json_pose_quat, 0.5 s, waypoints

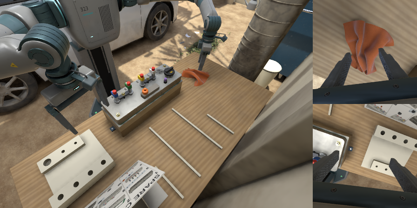R 566 -322 1055, 0 0 -100, 19 -98 0, 128. L 557 412 882, 1 0 -100, 58 -81 0, 70. Base. Camera 918 -356 1482, -43 43 -79, 70 72 1
{"right": {"position": [0.566, -0.322, 1.055], "rotation": [0.002, -0.996, -0.094, 0.001], "gripper": 0.128}, "left": {"position": [0.557, 0.412, 0.882], "rotation": [0.000, -0.952, -0.306, -0.003], "gripper": 0.070}, "base": [0.000, 0.000, 0.000]}

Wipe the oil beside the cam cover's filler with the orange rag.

{"right": {"position": [0.566, -0.322, 1.054], "rotation": [0.002, -0.996, -0.093, -0.003]}, "left": {"position": [0.556, 0.413, 0.806]}}
